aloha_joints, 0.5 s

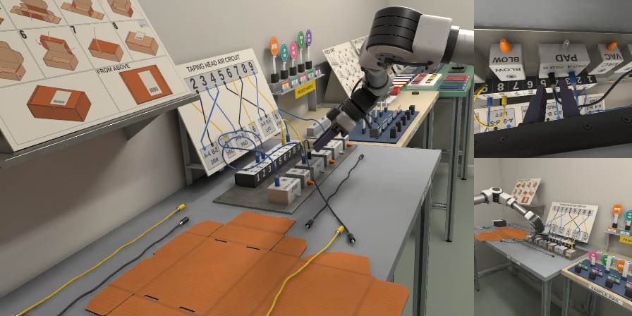R joints -15 106 115 99 123 76 66, 843 -200 86, 68 24 -70, -34 94 -1, 22. Torso joints 666. Base. Camera 405 953 458, 50 -81 -30, -86 -50 -9
[-0.259, 1.855, 2.004, 1.725, 2.150, 1.334, 1.148, 0.20, 0.666, 0.000, 0.000, 0.000]

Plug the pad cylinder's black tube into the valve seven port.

[-0.362, 1.920, 1.777, 1.861, 1.905, 1.564, 1.094, 0.20, 0.666, 0.000, 0.000, 0.000]
